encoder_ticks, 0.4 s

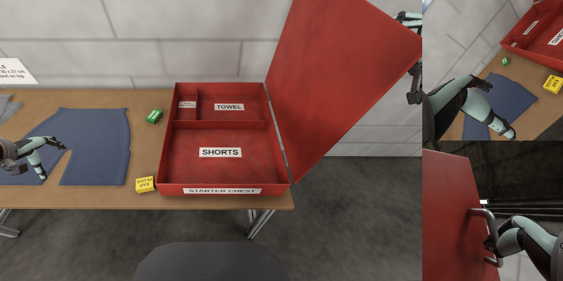R joints 71 85 -94 76 35 93 20, 520 -373 1379, 57 82 -5, 0 6 100, 0, tips 12 36 103, 18 38 104, 4 38 103. L joints 61 112 -93 125 -136 29 -130, 350 440 1104, 0 0 -100, -100 -1 0, 81, tips 13 10 103, 18 -89 104, 3 -89 105. Torso joints 430. Base. Head 0 52. Camera 69 -2 1556, 62 0 -79, 0 -100 0
2861,3015,983,2908,2444,3109,2276,0,12,36,103,18,38,104,4,38,103,2743,3324,989,3475,496,2376,568,81,13,10,103,18,-89,104,3,-89,105,430,0,0,2048,2047,2636

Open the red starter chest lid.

2863,3014,983,2888,2443,3114,2294,0,18,69,81,15,16,90,4,30,97,2743,3323,989,3473,496,2374,569,81,13,10,103,18,-89,104,3,-89,105,430,0,0,2048,2048,2636
